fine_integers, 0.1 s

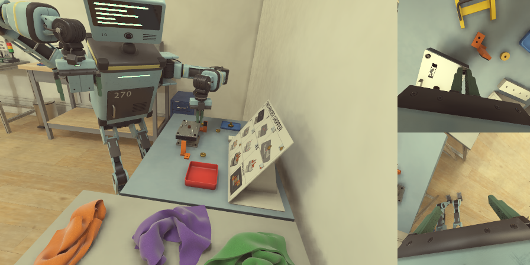R 408 -288 293, 0 0 -100, 0 -100 0, 110. L 430 245 91, 1 0 -100, 51 86 0, 8. Base. Camera 1234 -396 531, -70 56 -45, 60 80 7
40753,-28793,29296,-31412,-7,-36,11000,42961,24534,9090,8273,30258,29,847,0,0,0

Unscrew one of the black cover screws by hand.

40743,-28800,29316,-31410,-7,-41,11000,42955,24520,9087,296,31373,47,0,6,-3,-1
